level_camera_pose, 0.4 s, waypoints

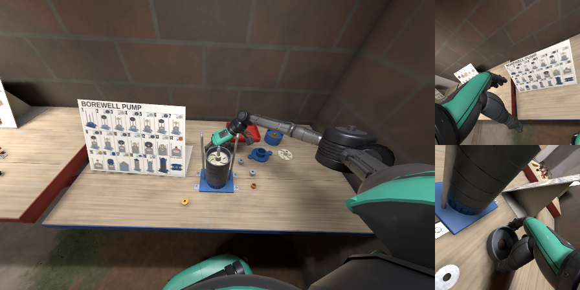R 28 543 472, -4 99 10, -97 -1 -26, 84, tips 15 -2 125, 24 97 125, 6 97 125, -10 40 65, -21 39 58. L -361 98 185, 0 100 0, 34 0 -94, 96, tips 15 12 123, 21 -106 124, 4 -106 125, -13 -107 122, -28 -104 102. Base. Head -20 40. Camera 1308, 3 72 69, 100 -4 0
R507636368496599510403499474084t500500500i500500500m500500500r500500500l500500500 L410524296500600500534500406096t500500500i500500500m500500500r500500500l500500500 B500500500 E500500

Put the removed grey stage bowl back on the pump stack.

R507623368497599511401499485068t501522500i499488501m500488500r500500496l501501497
